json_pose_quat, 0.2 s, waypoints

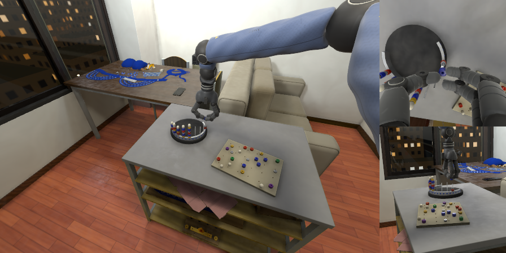R 866 -14 117, 1 -1 -100, -10 -100 1, 6, tips 0 -16 159, 15 15 161, -15 9 158. Base. Camera 144 5 623, 78 7 -62, 9 -100 0
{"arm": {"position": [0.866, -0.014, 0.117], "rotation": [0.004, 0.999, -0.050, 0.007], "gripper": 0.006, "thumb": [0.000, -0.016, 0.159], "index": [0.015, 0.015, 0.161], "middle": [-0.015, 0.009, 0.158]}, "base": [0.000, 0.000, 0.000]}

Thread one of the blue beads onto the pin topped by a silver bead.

{"arm": {"position": [0.869, -0.015, 0.103], "gripper": 0.000, "thumb": [0.000, -0.012, 0.156], "index": [0.015, 0.007, 0.157], "middle": [-0.015, 0.010, 0.158]}}
